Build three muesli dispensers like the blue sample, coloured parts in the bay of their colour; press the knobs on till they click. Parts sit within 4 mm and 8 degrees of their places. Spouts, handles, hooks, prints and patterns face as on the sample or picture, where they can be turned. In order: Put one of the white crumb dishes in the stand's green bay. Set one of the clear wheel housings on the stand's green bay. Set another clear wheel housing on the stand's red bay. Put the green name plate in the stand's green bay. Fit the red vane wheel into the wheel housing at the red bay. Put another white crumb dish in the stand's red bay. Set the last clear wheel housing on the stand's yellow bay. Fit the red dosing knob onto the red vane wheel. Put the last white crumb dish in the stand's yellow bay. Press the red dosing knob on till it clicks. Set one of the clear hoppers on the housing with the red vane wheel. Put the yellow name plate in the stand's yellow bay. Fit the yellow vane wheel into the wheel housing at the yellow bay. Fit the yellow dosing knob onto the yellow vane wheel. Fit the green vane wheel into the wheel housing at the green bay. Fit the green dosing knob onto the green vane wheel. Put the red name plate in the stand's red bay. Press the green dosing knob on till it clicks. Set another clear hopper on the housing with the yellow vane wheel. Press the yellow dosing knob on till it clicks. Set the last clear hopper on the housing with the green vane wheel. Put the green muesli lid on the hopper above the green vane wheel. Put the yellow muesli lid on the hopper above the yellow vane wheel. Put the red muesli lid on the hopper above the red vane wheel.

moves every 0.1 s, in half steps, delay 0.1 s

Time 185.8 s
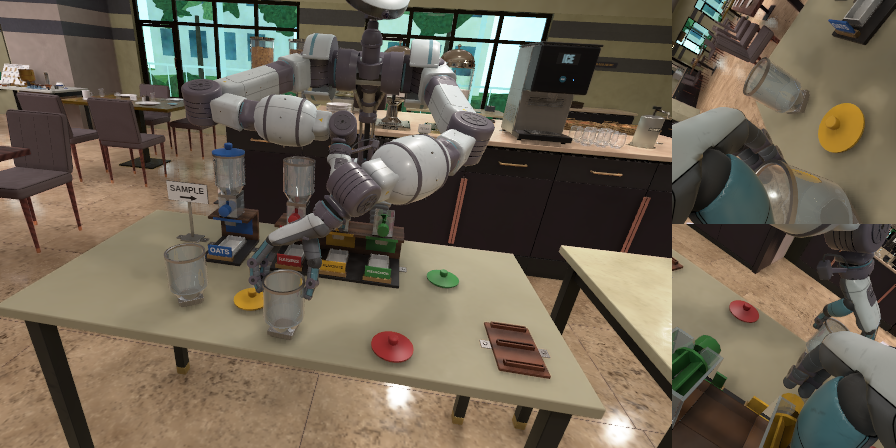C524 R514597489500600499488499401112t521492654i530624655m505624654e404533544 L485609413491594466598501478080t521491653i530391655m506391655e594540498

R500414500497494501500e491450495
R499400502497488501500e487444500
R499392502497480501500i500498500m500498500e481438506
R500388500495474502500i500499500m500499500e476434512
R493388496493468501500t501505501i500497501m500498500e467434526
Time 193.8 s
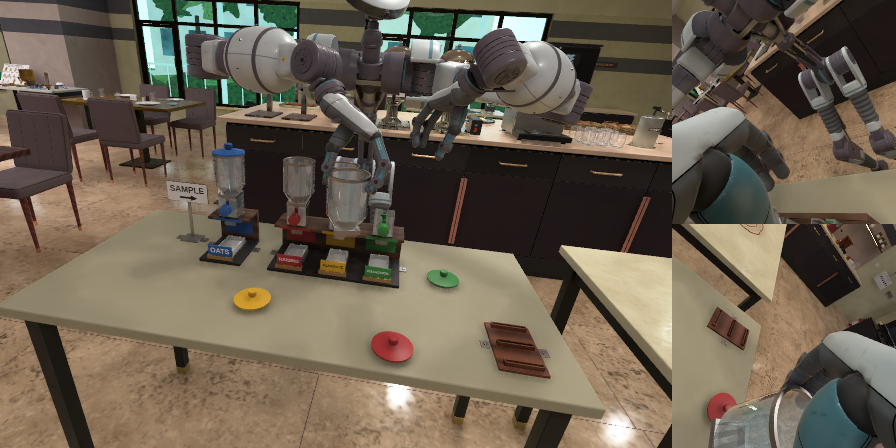C524 R517553434486594469590499455079t522508653i530607654m506608654e413501533 L568546479478597505541514410059t521482653i530400655m506404655e667516522

R552500604500510500500e492486507 L543604491503466490500t500493500i500506500m500504500
R552498604500510500500e499490502 L534606491503466490500t500497500i500505500
R552500604502512501500e506490497 L529610492503468490500t500500499i500503499
R553500602502512501500e514494489 L526610493502468492500t500494499i500506499m500503499
R553502602502510501500e521492486 L526610493502468492500t500499500i500501500m500500499
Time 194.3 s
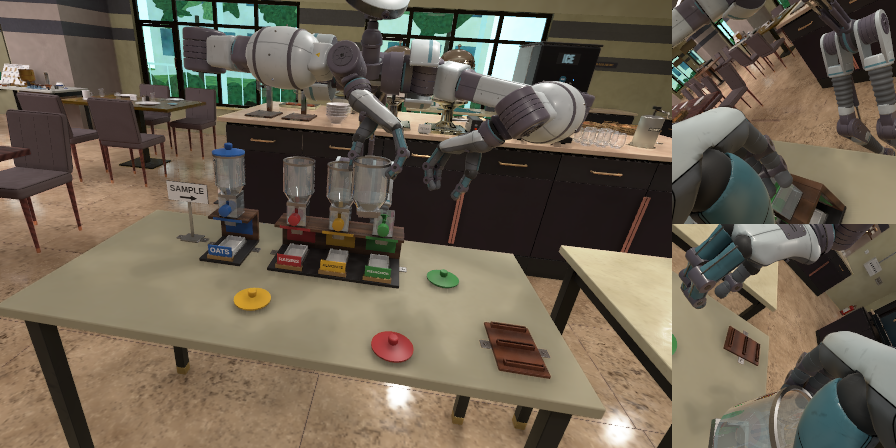C524 R531553461483594470585498447079t522508653i530607654m506608654e412497534 L580572476486599504568512428042t522473653i530412655m506412655e676522533

R553504602500510500500e527492482 L528612494502468492500i500499500
R549504593500510500500 L526608493500470491500m500499500
R541514582502508501500 L525610495499470493500
R528528555502506501500 L521602495499474493500
R517536529 L516590495498478495500e507518513
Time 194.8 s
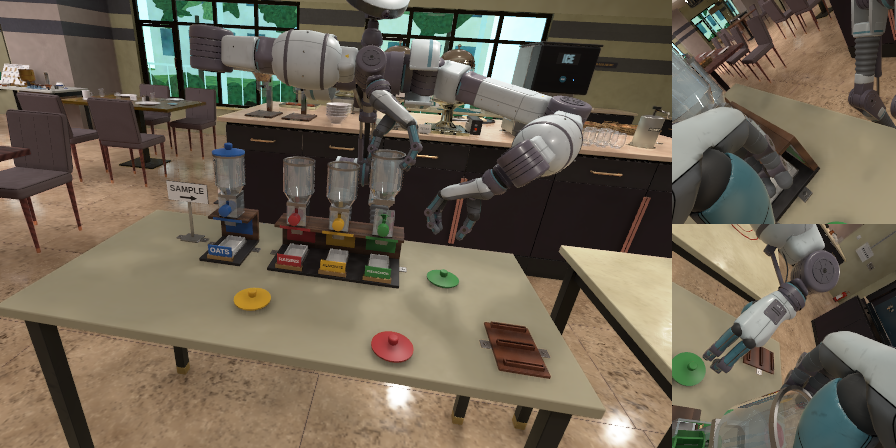C524 R543555485480594472579498439079t522508653i530607654m506608654e418497530 L588601474493600503586508449040t521472653i530413654m506412654e680529540

R505528512e507512495 L509576496499486497500e500514504
L504560497498492499500
L500532500498498499500
hold
R500500500
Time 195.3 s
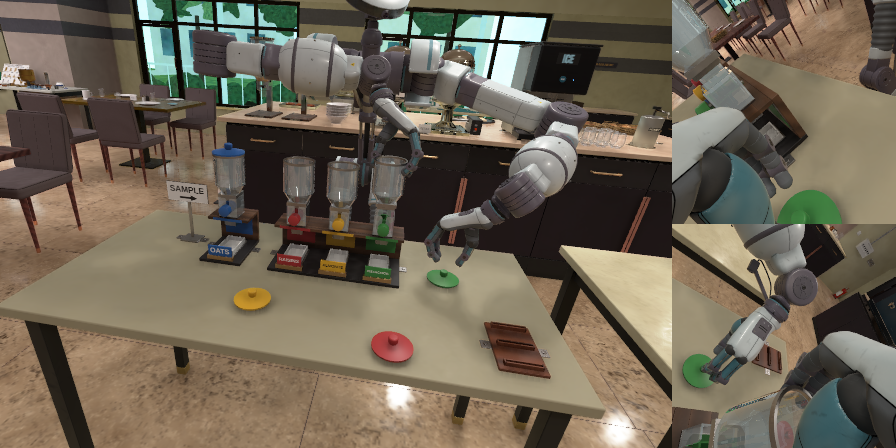C524 R545560489480594472578499438079t522508653i530607654m506608654e420500528 L590619473495600502591505460040t521472653i530412654m506412654e680534541

hold
hold
hold
R506504492506502505500 L498514499
R512510486512502511500 L498526499
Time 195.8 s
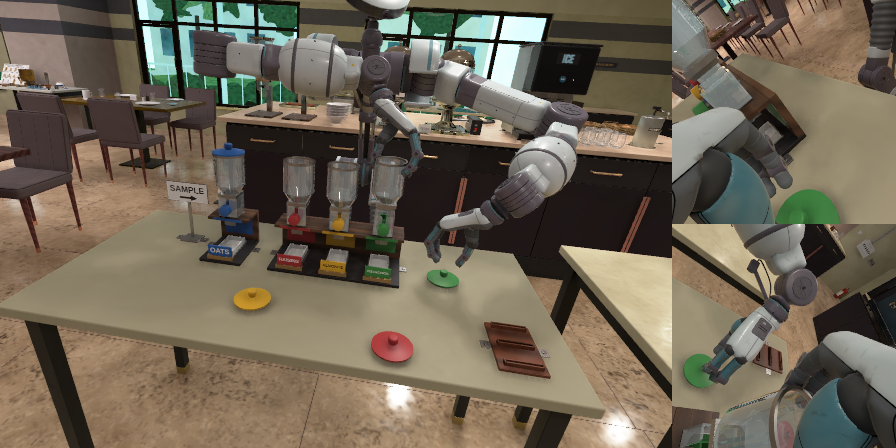C524 R545560489480594473578499438079t522508653i530607654m506608654e420500528 L590619473496600502591505459040t521472653i530412654m506412654e680534541

R516514481517504515500 L498538499
R515514481515504515500 L501538498t500498500i500501500m500501500
R512512486511502510500 L498534499t500494500i500504500m500504500
R505512494506500505500 L497524501
R502506496 L497512501t500495500i500505500m500504500
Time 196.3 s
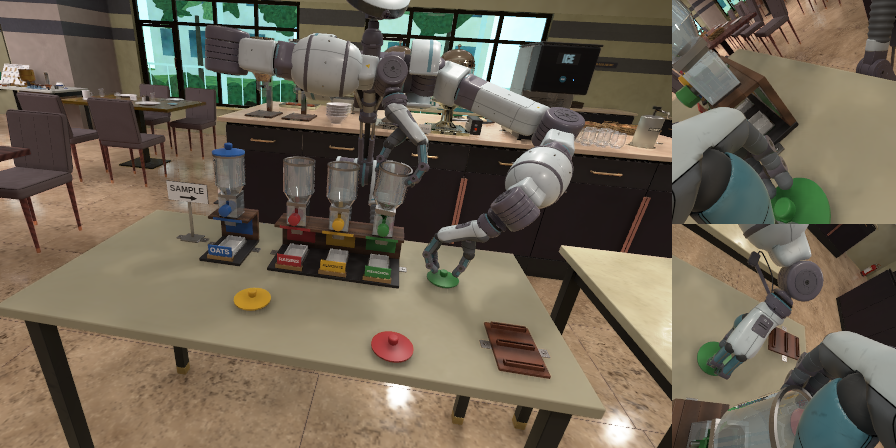C524 R548564485469594485576515437079t522508653i530607654m506608654e430497523 L590628473495600502591505459034t522469653i530415654m506414654e678538540

R502502496498500499500 Lt500496500i500505500m500504500
R500502504494500495500 Lt500496500i500505500m500504500
R493506514487500491500 Lt500496500i500505500m500504500
R485508519483500489500 Lt500496500i500505500m500504500
R484506519483498489500 Lt500496500i500505500m500504500
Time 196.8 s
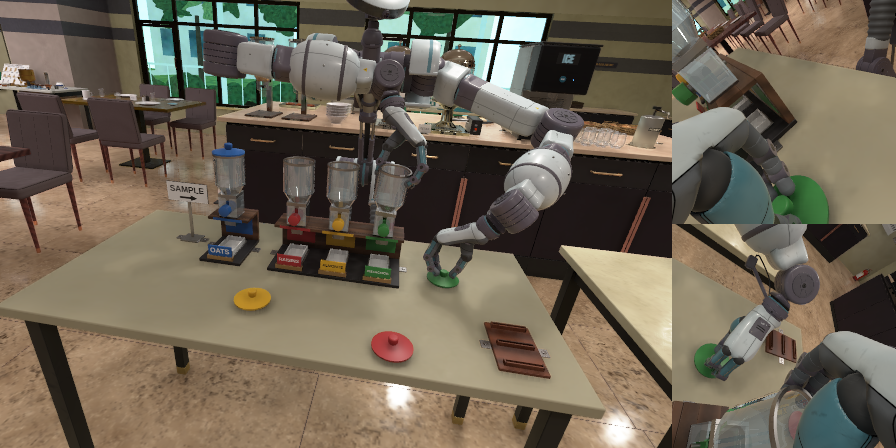C524 R548565486472594479577509436079t522508653i530607654m506608654e429499523 L590629473495600502591505459021t522462653i530422655m506421654e678538540

R491504513490498493500e476508512 Lt500496500i500505500m500504500
Lt499496500i500505500m500504500
Lt500501500i501500500m500504501
Lt500496499i500503499m500501500
Lt501489497i500507498m500501499
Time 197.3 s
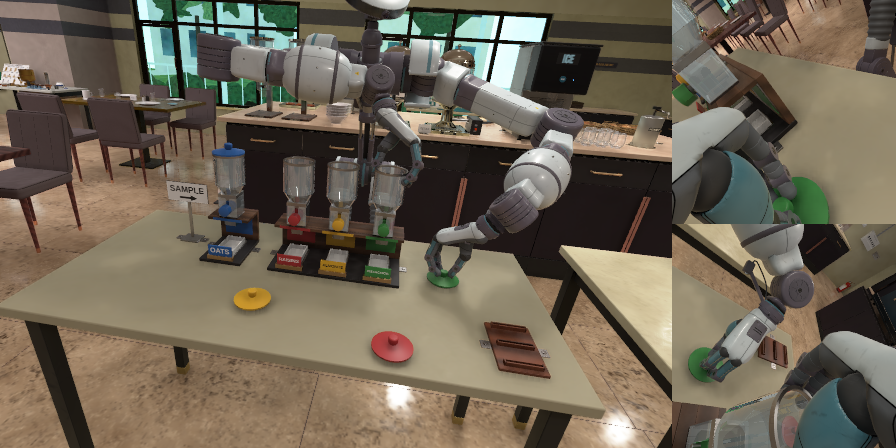C524 R546566488477594474577501437079t522508653i530607654m506608654e424501526 L590629473496600502591505459014t521461654i530426655m506425655e678538540

Lt501485496i499509497m500502498
Lt501487496m500503498
Lt502487496i499509497m500505498
R499500502498500499500t500509500i500495500m500496500 Li500509497
R496504503497500496500t500499500i500499500m500499500 Lm501505498
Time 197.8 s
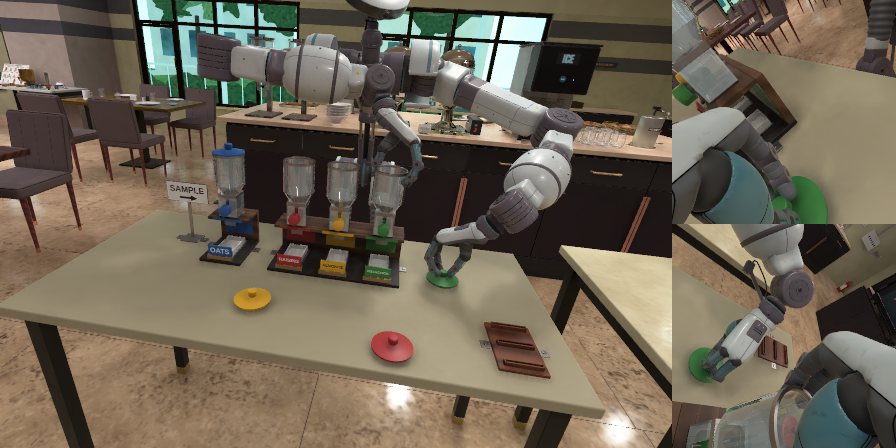C524 R546566488477594474577501437079t522508653i530607654m506608654e424501526 L590629473496600502591505459011t521457653i530428655m505425654e678539540

R495504504497498496500i500501500m500501500 Lt502487496
hold
Rt500501500i500501500m500502500 Lt502486496i499509497
Rt500499500i500501500 Lm500506498
Rt500496500i500506500m500505500 Lt502485496
